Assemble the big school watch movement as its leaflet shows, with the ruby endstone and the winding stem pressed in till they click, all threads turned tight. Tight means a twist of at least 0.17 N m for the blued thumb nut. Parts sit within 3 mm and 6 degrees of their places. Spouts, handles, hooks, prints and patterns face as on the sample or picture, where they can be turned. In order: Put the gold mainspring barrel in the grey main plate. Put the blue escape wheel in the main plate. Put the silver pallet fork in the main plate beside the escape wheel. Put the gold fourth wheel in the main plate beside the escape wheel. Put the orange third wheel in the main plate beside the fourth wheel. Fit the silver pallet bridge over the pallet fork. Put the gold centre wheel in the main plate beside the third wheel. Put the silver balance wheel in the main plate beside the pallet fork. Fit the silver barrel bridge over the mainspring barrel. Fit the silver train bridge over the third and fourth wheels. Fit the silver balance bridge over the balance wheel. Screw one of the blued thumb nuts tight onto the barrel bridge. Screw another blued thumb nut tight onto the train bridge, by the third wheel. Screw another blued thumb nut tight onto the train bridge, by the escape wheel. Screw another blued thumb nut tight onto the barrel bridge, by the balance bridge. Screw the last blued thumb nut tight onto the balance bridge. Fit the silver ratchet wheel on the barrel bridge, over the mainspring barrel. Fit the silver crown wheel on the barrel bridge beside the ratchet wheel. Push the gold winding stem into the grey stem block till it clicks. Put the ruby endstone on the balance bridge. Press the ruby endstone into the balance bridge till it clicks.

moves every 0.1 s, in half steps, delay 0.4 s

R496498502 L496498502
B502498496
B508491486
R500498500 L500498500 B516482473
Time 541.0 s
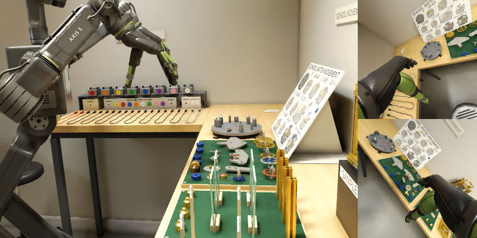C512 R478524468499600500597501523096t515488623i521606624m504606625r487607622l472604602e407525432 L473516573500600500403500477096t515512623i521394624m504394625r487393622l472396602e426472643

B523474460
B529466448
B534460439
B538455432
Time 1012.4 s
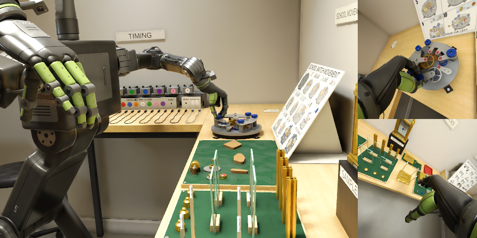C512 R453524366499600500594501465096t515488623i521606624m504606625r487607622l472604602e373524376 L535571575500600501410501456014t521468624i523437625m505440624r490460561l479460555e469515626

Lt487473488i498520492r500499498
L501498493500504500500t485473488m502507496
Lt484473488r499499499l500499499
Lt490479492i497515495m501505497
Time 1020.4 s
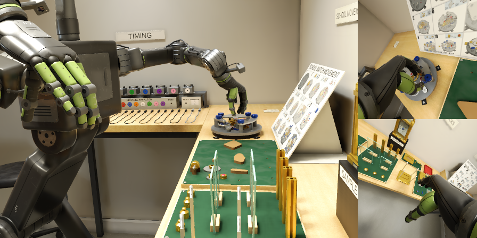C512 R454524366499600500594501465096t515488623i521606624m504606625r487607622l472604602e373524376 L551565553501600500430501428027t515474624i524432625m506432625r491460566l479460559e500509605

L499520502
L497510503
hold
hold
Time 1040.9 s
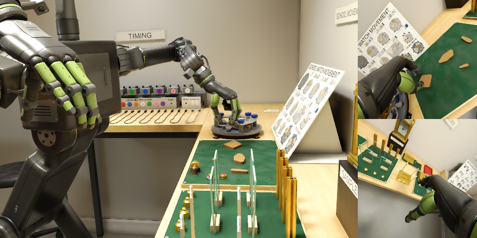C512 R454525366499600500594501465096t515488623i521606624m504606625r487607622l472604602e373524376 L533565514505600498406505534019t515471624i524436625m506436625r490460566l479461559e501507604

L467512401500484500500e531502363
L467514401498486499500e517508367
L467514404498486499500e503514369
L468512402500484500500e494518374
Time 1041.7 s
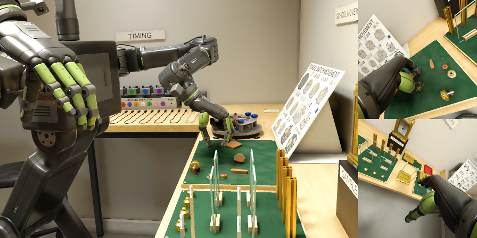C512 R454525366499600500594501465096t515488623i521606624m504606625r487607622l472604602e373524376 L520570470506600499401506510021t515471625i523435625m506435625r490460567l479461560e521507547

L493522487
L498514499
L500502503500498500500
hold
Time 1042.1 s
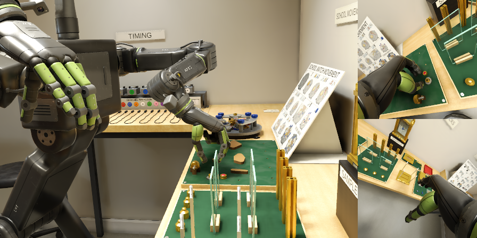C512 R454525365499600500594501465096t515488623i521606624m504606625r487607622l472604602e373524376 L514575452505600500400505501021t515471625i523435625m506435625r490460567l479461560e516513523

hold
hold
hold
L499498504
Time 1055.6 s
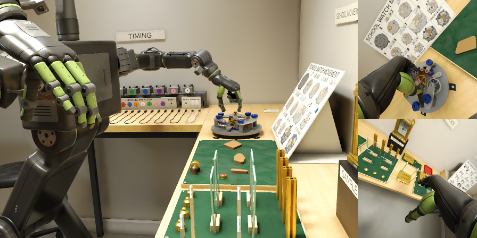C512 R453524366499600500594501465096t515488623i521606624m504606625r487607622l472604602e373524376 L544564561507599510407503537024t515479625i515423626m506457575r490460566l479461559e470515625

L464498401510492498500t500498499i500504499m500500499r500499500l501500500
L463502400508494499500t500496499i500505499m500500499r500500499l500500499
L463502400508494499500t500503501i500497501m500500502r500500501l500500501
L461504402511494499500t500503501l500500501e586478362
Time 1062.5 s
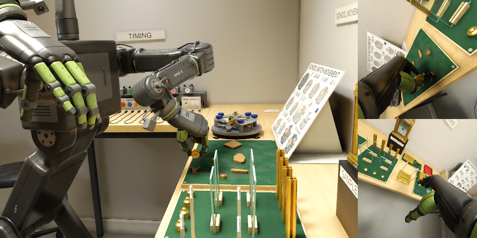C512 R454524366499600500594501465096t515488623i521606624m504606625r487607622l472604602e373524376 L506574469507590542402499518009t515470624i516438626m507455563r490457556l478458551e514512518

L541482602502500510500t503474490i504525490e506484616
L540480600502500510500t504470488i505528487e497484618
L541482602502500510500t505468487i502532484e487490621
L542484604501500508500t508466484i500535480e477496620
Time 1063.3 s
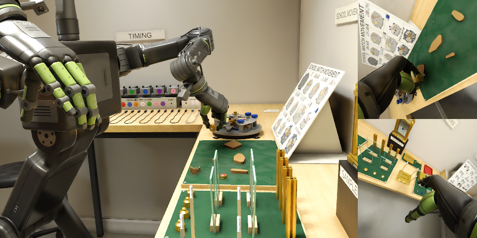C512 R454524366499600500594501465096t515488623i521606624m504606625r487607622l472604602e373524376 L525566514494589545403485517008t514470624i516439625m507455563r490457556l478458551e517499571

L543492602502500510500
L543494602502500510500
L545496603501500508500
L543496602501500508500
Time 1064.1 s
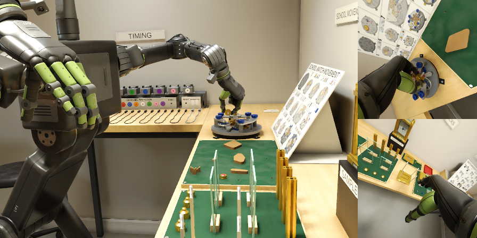C512 R454524366499600500594501465096t515488623i521606624m504606625r487607622l472604602e373524376 L544563559480586547406469516007t518469624i516439625m507455563r490457556l478458551e496505608

L543500599502500510500
L535506593502500507500
L525512580502500504500
L515512558
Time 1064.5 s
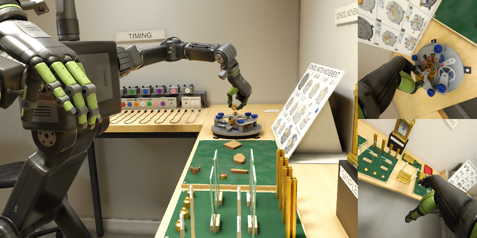C512 R454524366499600500594501465096t515488623i521606624m504606625r487607622l472604602e373524376 L553563578474583549409463516007t518469624i516439625m507455563r490457556l478458551e490506613

L505510538
L499504517501502498500t502466485i507533483
Lt500474490i505527489m500499499l500499499
Lt499482494i503519493m500499498r500499499
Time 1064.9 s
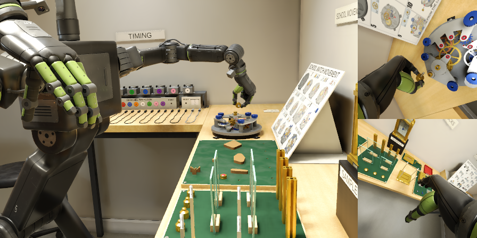C512 R454524366499600500594501465096t515488623i521606624m504606625r487607622l472604602e373524376 L560566598469581550411457515007t518469624i516439625m507455563r490457556l478458551e487509616

Lt499483495i503518494m500500499
hold
Lm500500501
L498498499
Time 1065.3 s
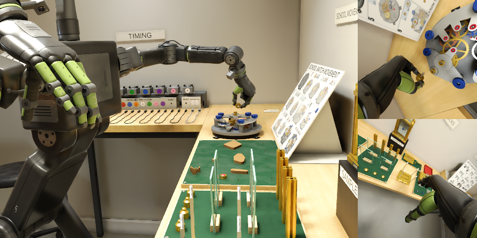C512 R454524366499600500594501465096t515488623i521606624m504606625r487607622l472604602e373524376 L560567601470581551411458515008t516470624i515438626m507454562r490457555l478458550e486509617

L498498496
hold
hold
hold
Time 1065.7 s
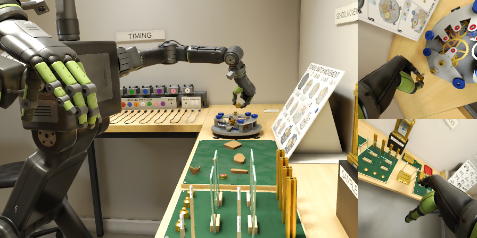C512 R454524366499600500594501465096t515488623i521606624m504606625r487607622l472604602e373524376 L560567601470581551411458515009t515470624i515438626m507455562r490456555l478457550e486509617

L498510506
L496522512
L495532516
L495536516t502482494r500501501l501501501
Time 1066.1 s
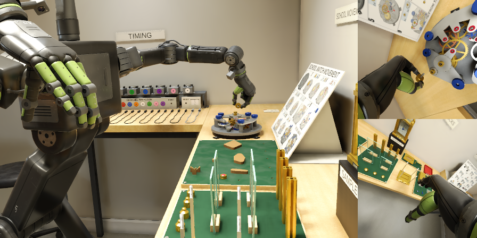C512 R454524366499600500594501465096t515488623i521606624m504606625r487607622l472604602e373524376 L560567600470581551411458515009t515470624i515438626m507455562r490456555l478457550e487509616

L493536515
L496532512
L497526507
L497518500
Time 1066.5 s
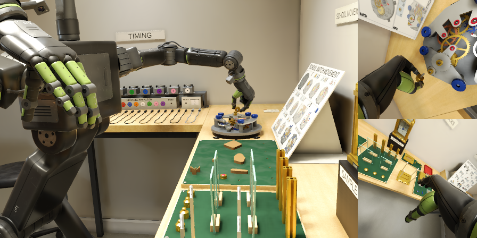C512 R454524366499600500594501465096t515488623i521606624m504606625r487607622l472604602e373524376 L559573603470581551411457515009t515470624i515438626m507455562r490456555l478458550e486511617

L497510500
L498502499
hold
hold
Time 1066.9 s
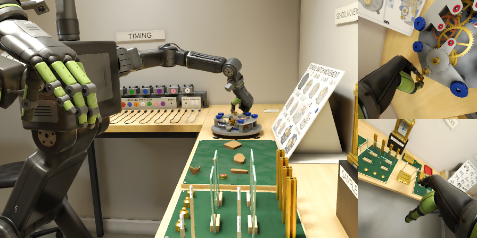C512 R454524366499600500594501465096t515488623i521606624m504606625r487607622l472604602e373524376 L559580605470581551411457515009t515470624i515438626m507455562r490457556l478458551e485512617

L498496496
L498496493502500501500
L499496492
L499496492
L498498493
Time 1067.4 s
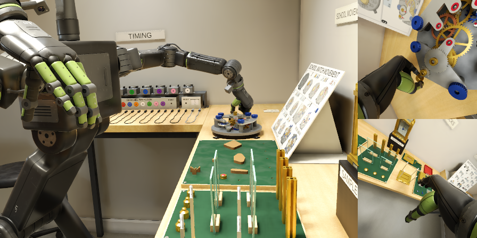C512 R454524366499600500594501465096t515488623i521606624m504606625r487607622l472604602e373524376 L559580604470581551411458515009t515470624i515438626m507455562r490457556l478458551e485512617

L497498495
hold
hold
hold
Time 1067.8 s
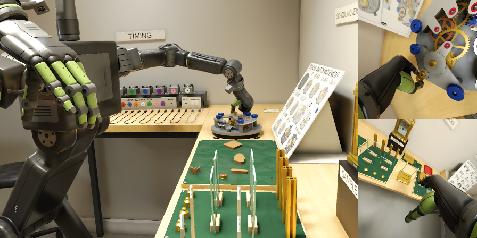C512 R454524366499600500594501465096t515488623i521606624m504606625r487607622l472604602e373524376 L558580603470580551411457515009t515470624i515438626m507455562r490457556l478458551e486512617

L497498500499500494500t502478492i504522491
L496498499497500487500t502477492
L495496496495500478500i504523491
L494496495496500471500
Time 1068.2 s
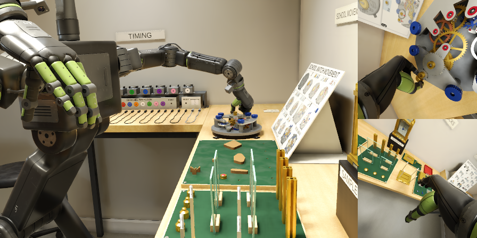C512 R454524366499600500594501465096t515488623i521606624m504606625r487607622l472604602e373524376 L558580602470580551411457515009t515470624i515438626m507455562r490457556l478458551e486512617

L491496495494500469500t503477492
L492496494494500472500
L495496493495500478500
L496498492497500485500
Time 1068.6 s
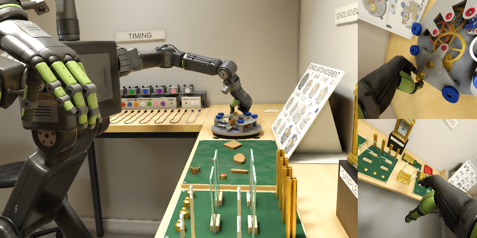C512 R454524366499600500594501465096t515488623i521606624m504606625r487607622l472604602e373524376 L558580601480585549406469516008t515470624i515438626m507455562r490457556l478458551e482513619

L498498490
L497498487
L499498486
L498496480t504472489i505527488
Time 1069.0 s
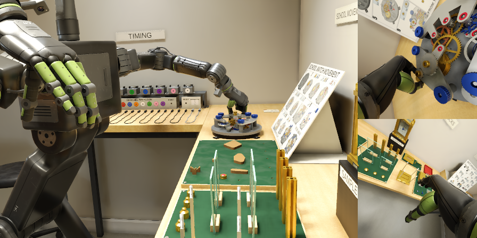C512 R454524366499600500594501465096t515488623i521606624m504606625r487607622l472604602e373524376 L557579600497589546402487517008t516470624i515438626m507455562r490457556l478458551e474515624

L496496476t505468486i506531485
L497496472t507464483i507535481
L498494470t508460480i508539478
L497494469t509457476i510543473
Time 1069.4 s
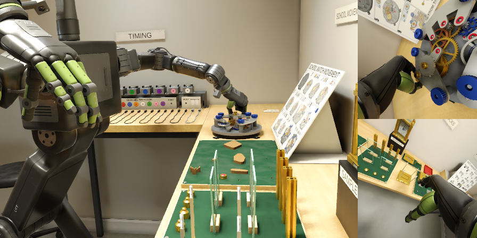C512 R454524366499600500594501465096t515488623i521606624m504606625r487607622l472604602e373524376 L557580599498589546402489516008t514470624i515438626m507455562r490457556l478458551e473515624

L497494469t509455475i510544471
hold
L499492479
L500492487
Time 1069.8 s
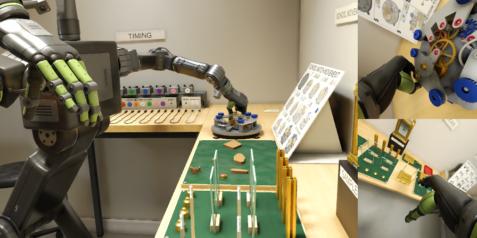C512 R454524367499600500594501465096t515488623i521606624m504606625r487607622l472604602e374524376 L557580598497588547402489515007t511469624i515438626m507455562r490457556l478458551e474515624

L503492493
L504494495
L502494494
hold
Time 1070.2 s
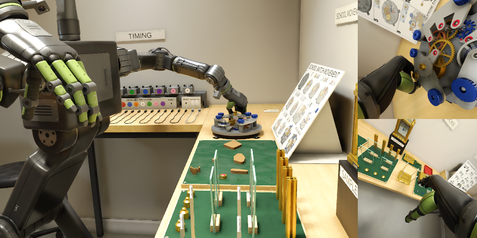C512 R454524366499600500594501465096t515488623i521606624m504606625r487607622l472604602e373525376 L557580598497589546402489516007t510467623i515437625m507454562r490457556l478458551e474515624

L503494493
hold
Lt509459477i510543474
L502494494t507466484i507537481r499499499l500499499
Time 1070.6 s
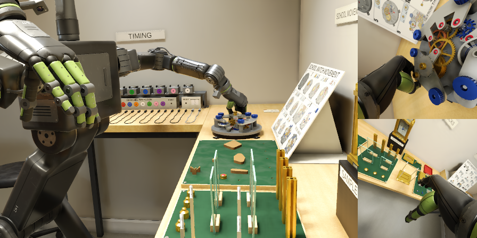C512 R453524366499600500594501465096t515488623i521606624m504606625r487607622l472604602e373524375 L557580598498589546402489516007t511468623i515437625m507454562r490457556l478458551e474515624

L503494497t506473489i506531487m500500499
Lt504481493i504523491r500499498
Lt503488496i502515495
Lt502491498i502512497r500500499
Lt502492498i502509497m500500501r500500501
L500496500t501493499i501507498r500501501l500501501
Lt502494499i501506498m500501502r500501502l501501502
L499496502t501495499i500505499m500501503r500501502l501501502
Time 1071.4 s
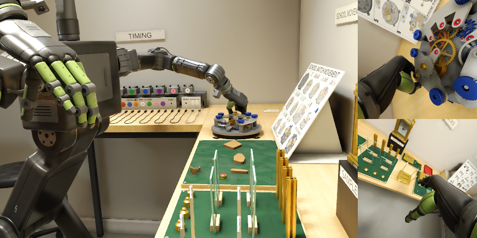C512 R454524366499600500594501465096t515488623i521606624m504606625r487607622l472604602e373524375 L557580598498589546402489517009t512471624i515438626m507454561r490456554l478457550e474515624

L499496504m500501503r500501503l501501503
Lt501496499i500505499m500501503r500501503
Lm500500503l500501502
Lr500501502l500501502
Li501504499m499500502
Lt500497499i500503499
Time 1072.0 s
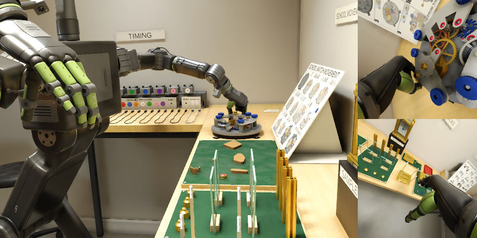C512 R454524366499600500594501465096t515488623i521606624m504606625r487607622l472604602e373524376 L557579598498589546402489517010t513471624i515437626m507456565r490458558l479459553e473515624

Lt500499500i500501500m500501500l500500499
Lt500501500i500499500m501500499r500499499
Lt500503500i500497500
Lt500505500i500495500
Lt500506500i499492499m500500502r500500502l500500502
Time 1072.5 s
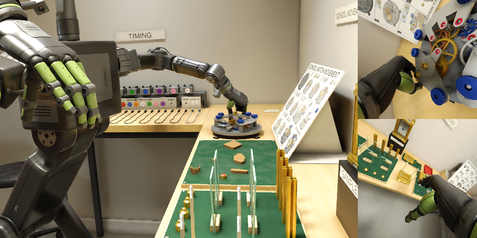C512 R454524366499600500594501465096t515488623i521606624m504606625r487607622l472604602e373524376 L557579598498589546402489517010t513472624i515437626m506457568r490459561l478460555e473515624

Lt501503500i499495499m499501504r500502503l501501503
Lm499500506r500502504
Lt501499500l501501503
L500492500500500503500i500501500m500500502r500500502
L501482498501500508500m500500502r500500502
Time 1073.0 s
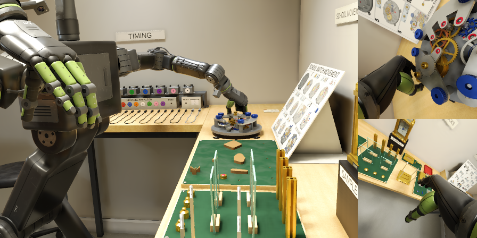C512 R454524366499600500594501465096t515488623i521606624m504606625r487607622l472604602e373524376 L557579599498589546402489517019t513477624i515430625m507456568r490458561l478460555e473515624

L503468497503500518500t501500500l500500501
L504456495504500524500
L504454495504502524500
L503458497505502522500e531480481
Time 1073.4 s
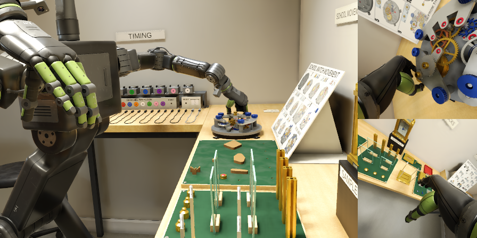C512 R454524366499600500594501465096t515488623i521606624m504606625r487607622l472604602e373524376 L557578599495589546402486517019t514477624i515429625m506457573r490460565l479462558e474515624

L501468498503500518500e524482483
L501478498501500511500e516486487
L500490500
hold
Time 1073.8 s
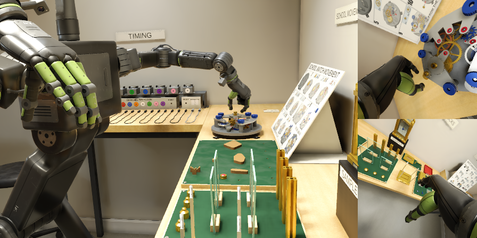C512 R454524366499600500594501465096t515488623i521606624m504606625r487607622l472604602e373524376 L557570598482585549406471517019t515477624i515429625m506457574r490460565l479462559e479513621

hold
hold
hold
hold
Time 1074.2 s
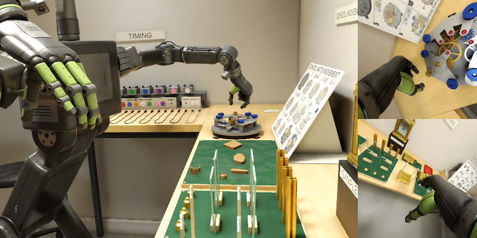C512 R454524366499600500594501465096t515488623i521606624m504606625r487607622l472604602e373524376 L558566598476583550408464516019t515477624i515429625m506457574r490460565l479462559e483510619

Lt500501500i500498501
Lt500508501i501490502m499499511
Lt500521502i501479502m498489532
Lt500530500i504474500m498461547
Lt500527497i507477497m500441538
Li507486497m502454518
Li505493498m502472502
Lm501489499
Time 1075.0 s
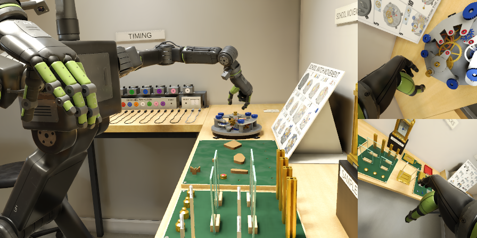C512 R454524366499600500594501465096t515488623i521606624m504606625r487607622l472604602e373524376 L558566598476583550408464516033t515485626i515418627m506456588r490460565l479462559e483510619

hold
hold
hold
L496494489t500487501i500512501m500509500
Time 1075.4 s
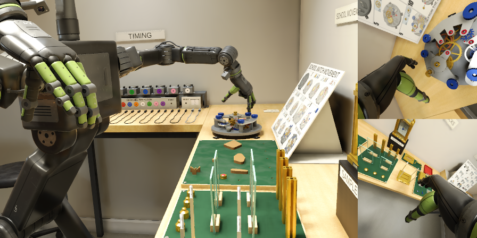C512 R454524366499600500594501465096t515488623i521606624m504606625r487607622l472604602e373524376 L558566598476583550408464516096t515512623i523395625m506400626r490460565l479462559e483510619

L491492472497498497500t500483501i500515501m500512500
L485492442494498495500t500485501i500514500m500512500
L477492417491496495500t500488500i500512500m500512500
L474492402491496495500t500486500i500513500m500512500
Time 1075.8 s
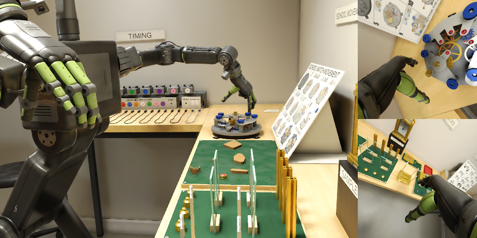C512 R454524366499600500594501465096t515488623i521606624m504606625r487607622l472604602e373524376 L557566597476583550408464516096t515510624i524398625m506396625r490460565l479462559e483510619

L472494398489494494500t500487500i500513500m500512500
L472494398489494494500t500489500i500512500m500512500
L474496399489494494500t500491500i500512500m500512500
L474496399489494494500t500491500i500510500m500512500e541476462
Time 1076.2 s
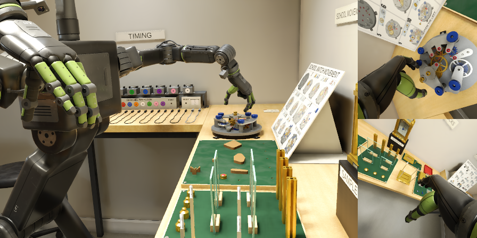C512 R454524366499600500594501465096t515488623i521606624m504606625r487607622l472604602e373524376 L554564583478587545407468516065t515493624i524414625m506410625r490460565l479462559e485509618

L474496399489496494500t500492500i500505500m500511500
L474496402491496492500t500497500i500503500m500505500
L473498400489494494500i500501500m500501500
L474498399489494494500t500498500i500502500m500501500r500500499l500499500
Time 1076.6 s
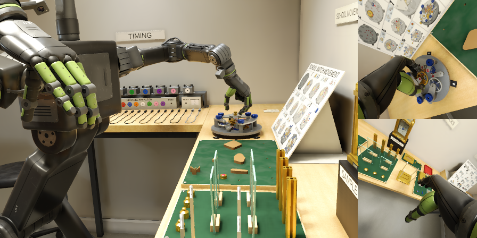C512 R454524366499600500594501465096t515488623i521606624m504606625r487607622l472604602e373524375 L548564558481591536404475514032t515477624i524432625m506428625r490460565l479462559e494505610

L474502399489494494500t500500499i500501500m500501500r500500501
L474504402489494494500t500497499i500501499m500502499r500499500e545488428
L474504402489496494500t500499500i500499500m500501500r500500501e542488423
L474506402489496491500i500499500e539494421
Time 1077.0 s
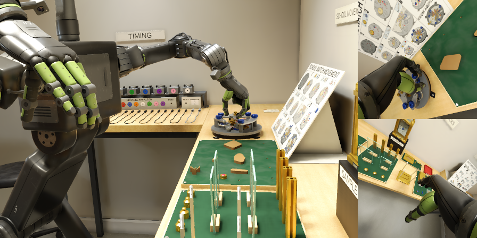C512 R454524366499600500594501465096t515488623i521606624m504606625r487607622l472604602e373524375 L543564538485594530403480513025t515474624i524435625m506433625r490460565l479462559e502503602

L473508400489494491500e536502411
L473508403489494494500e530502409
L473510403489494494500e524504406
L473512403489496494500e518508404
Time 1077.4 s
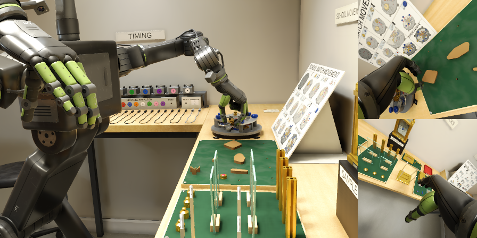C512 R454524366499600500594501465096t515488623i521606624m504606625r487607622l472604602e373524376 L538565515489597522402486511022t515472624i524435625m506434625r490460566l479461559e512500586

L474512402489496494500
L474512402489494491500
L473514403489494491500
L474514405489496494500e493518404
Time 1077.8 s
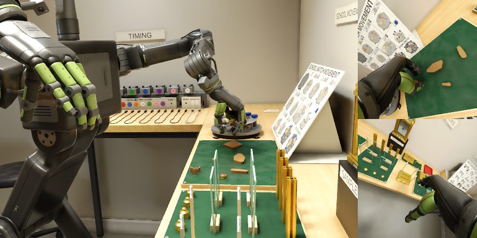C512 R454525366499600500594501465096t515488623i521606624m504606625r487607622l472604602e373524376 L531568490493599513401492507022t515472624i524435625m506434625r490460566l479461559e520501561

L474514405489496494500e486512406
L477514414489496494500
L480516430492496494500
L487520459494498495500
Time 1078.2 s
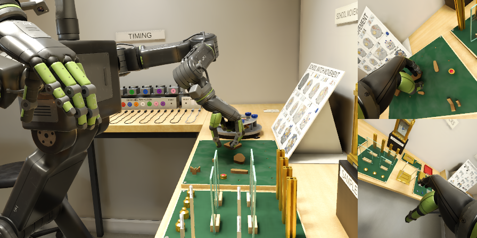C512 R454525366499600500594501465096t515488623i521606624m504606625r487607622l472604602e373524376 L526571470498600507400497504022t515472624i524435625m506434625r490460566l479461559e521504545

L494522485
L500514500
hold
hold
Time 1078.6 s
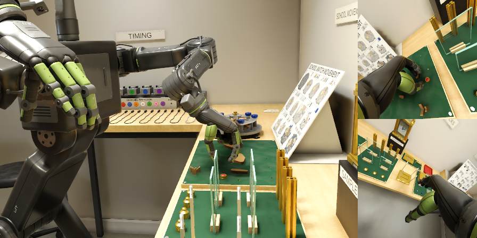C512 R454525365499600500594501465096t515488623i521606624m504606625r487607622l472604602e373524375 L522576451502600500400502501022t515472624i524435625m506434625r490460566l479461559e517509525

hold
hold
hold
L499496504
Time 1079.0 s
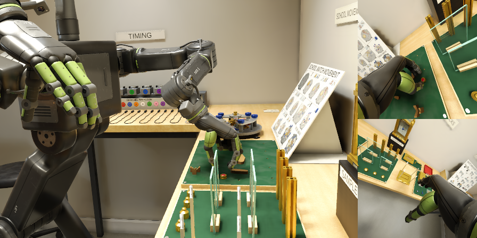C512 R454524366499600500594501465096t515488623i521606624m504606625r487607622l472604602e373524375 L522578451502600499400502501022t515472624i524435625m506434625r490460566l479461559e517510524

L499496507
hold
hold
L499498502
hold
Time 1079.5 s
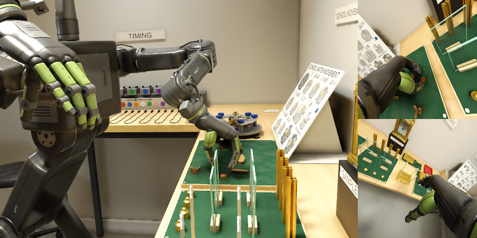C512 R454525366499600500594501465096t515488623i521606624m504606625r487607622l472604602e373524375 L522578451502600499400502501022t515472624i524435625m506434625r490460566l479461559e517510525

L499506502
L499522502
L499530502
L499528502
L500518503
